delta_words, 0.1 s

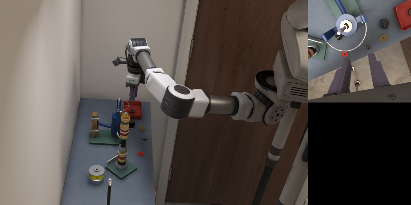R 16 967 1442, 0 100 0, 20 0 98, 30. Camera 1189, 6 56 82, 99 -10 0

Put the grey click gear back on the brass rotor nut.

R right 36 down 47 away 4 ccw 8
